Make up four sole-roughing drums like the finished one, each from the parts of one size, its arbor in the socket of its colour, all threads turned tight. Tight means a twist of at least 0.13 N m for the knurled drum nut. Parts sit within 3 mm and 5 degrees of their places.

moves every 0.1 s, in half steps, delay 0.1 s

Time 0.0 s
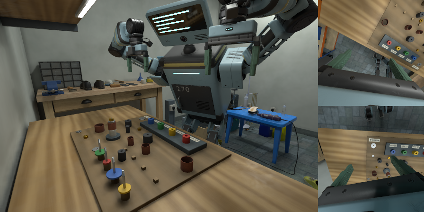C515 R471509468501600500578499438110e431472531 L550509367500600500421500562110e617461403

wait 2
L504498499
L509496497500498500500
L516494496499496501500
L521492493499496501500
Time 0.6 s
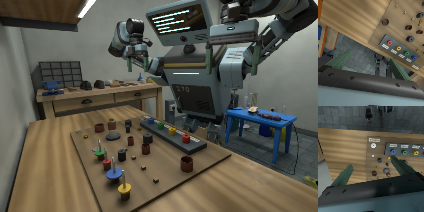C515 R471509468501600500578499438110e431472531 L551508367500600500420500561110e619461404

L527490494499494501500e521496510
L533488494499494501500e527494513
L538486494498492504500e534496515
L544486491498492504500e538498514
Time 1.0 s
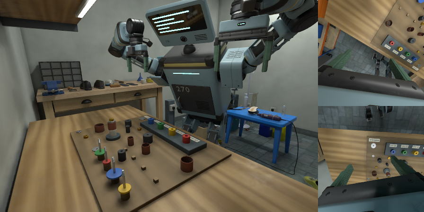C515 R471509468501600500578499438110e431472531 L558506365498600498418499557110e625460406

L550488491498492504500e539500515
L552486494500490506500e543502517
L555488497500490506500e546506520
L558490497501490507500e549508520
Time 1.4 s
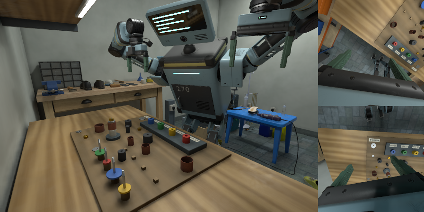C515 R471509468501600500578499438110e431472531 L569503364494600498414496551110e634460410

L561494497501490507500e552514520
L561496500503490509500e553518521
L561502506504490510500e553522521
L558506508504492510500e553526521
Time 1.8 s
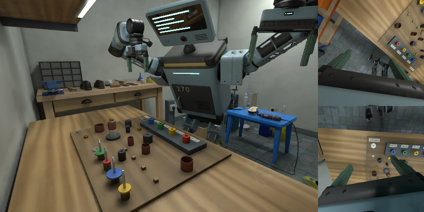C515 R471509468501600500578499438110e431472531 L582502364487599499411489544110e646464414

L555510508505492511500e552532520
L549516511507494513500e549538517
L542520512508496514500e548544515
L536524515508498514500e545548512
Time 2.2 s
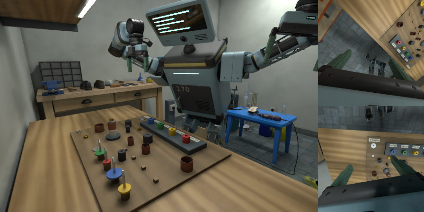C515 R471509468501600500578499438110e431472531 L593505366477597503411478539110e657473418

L528526518508500514500e539552509
L518530519510502516500e534556506
L508532520510506516500e527560499
L499532523510508516500e521560496
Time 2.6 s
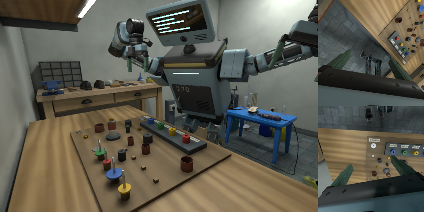C515 R471509468501600500578499438110e431472531 L597512370466594509415465539110e665485419

L491534522510510516500
L485536519508512514500
L481536518507514510500e500558483
L476536518504518507500e494560476
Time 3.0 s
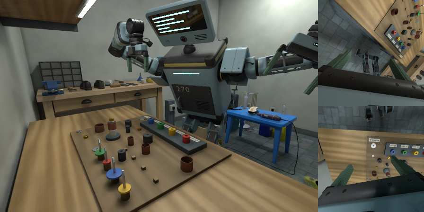C515 R471509468501600500578499438110e431472531 L594519375458589518422454544110e667498417

L468536516503520506500e488556473
L463532516501520504500
L459528517500522503500
L454522519498524504500e470538465
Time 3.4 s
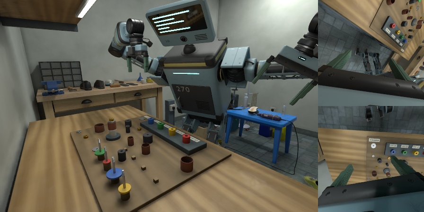C515 R471509468501600500578499438110e431472531 L587526378458587526432451554110e663508411

L449520519497526503500e466530464
L447514520494526500500e463518464
L447508523493526498500e456512462
L450504523492528497500e454508464
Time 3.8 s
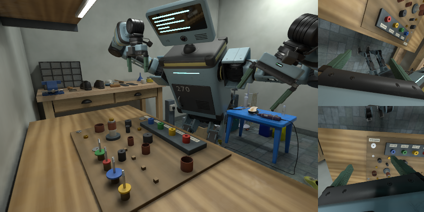C515 R471509468501600500578499438110e431472531 L576529383463588530444453568110e655513404

L450502523490528496500e453498465
L453500523489526494500e457492469
L454496522486524494500e457486472
L458494520486524494500e455484473
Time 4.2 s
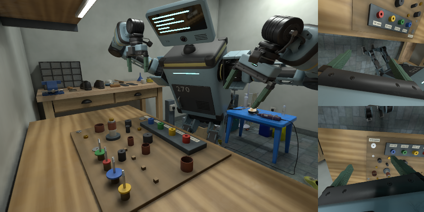C515 R471509468501600500578499438110e431472531 L565529388473592529457462582110e645512397

L464492520486524494500e460478478
L467492520486522491500e461478479
L470490518485520493500e461474482
L473490515485518493500e464472485
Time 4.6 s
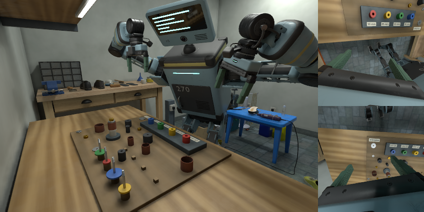C515 R471509468501600500578499438110e431472531 L558527392483596523470473591110e636507392

L477490514483516491500e465470486
Re501500499 L480490514485516490500e468470489
L483490511486514491500e472468494
L486490508487512493500e476472495
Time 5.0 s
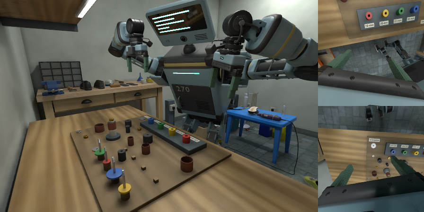C515 R471509468501600500578499438110e431472531 L553525394492599513480486597110e629501390

L490490507487510493500e480476497
L491492505489508494500e479476498
L491494505489508494500e483476500
L493494504492506494500e489480500
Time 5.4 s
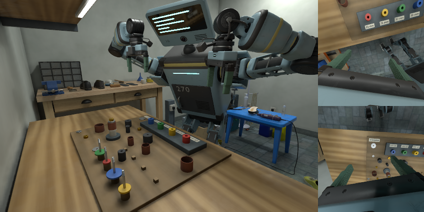C515 R471509468501600500578499438110e431472531 L551523396497600504486495599110e625495390

L497496503493504496500e492488500
L499496501494504497500
L499496501
L497498500499502499500
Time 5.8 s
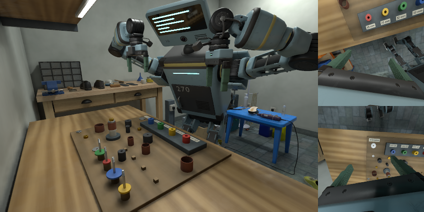C515 R471509468501600500578499438110e431472531 L551523396500600500489500599110e623493390

hold
L500500500
hold
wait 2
B501503498
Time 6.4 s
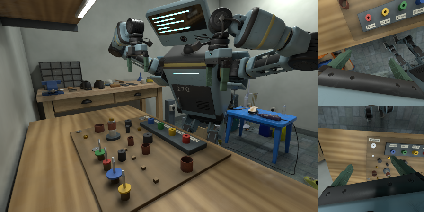C515 R471509468501600500578499438110e431472531 L551522396500600500489500599110e623493389

B503508494
B506514489
B508519485
B510524481
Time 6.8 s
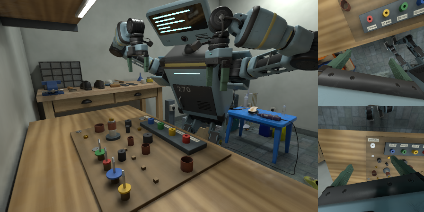C515 R472509466501600500576499436110e434472530 L550522392500600500492500600110e622493383

B512527478
B514531475
B515533473
B515535472
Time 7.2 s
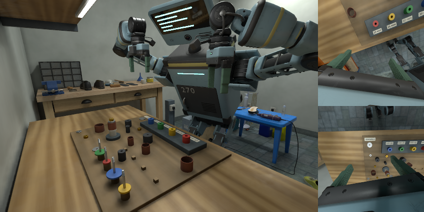C515 R475509460501600500572499430110e442472527 L547522381500600500499500600110e618493367

B516536471
B516536471
B516536471
B515535472
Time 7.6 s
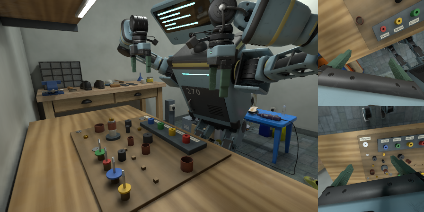C515 R477509454501600500566499425110e448472524 L543522369500600500507500600110e614493352

B514533474
B512529477
B511526479
B509522483
